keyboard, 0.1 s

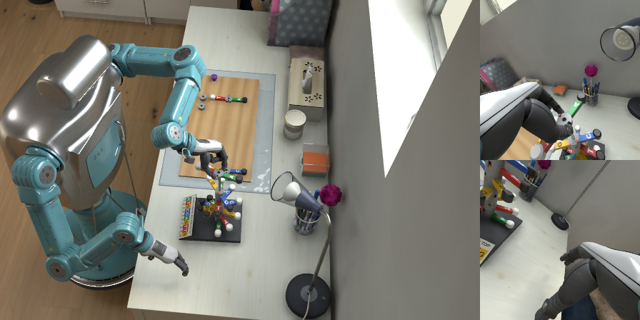R -171 1511 652, 0 100 0, 94 0 -34, 96, tips 15 -12 123, 21 106 124, 4 106 125. L -20 1315 870, 28 91 -32, -74 -1 -68, 14, tips 16 -27 124, 15 -65 125, 6 -45 63. Base. Camera 1630, 3 82 57, 100 -3 0

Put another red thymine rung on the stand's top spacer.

L> d1 f4 x14
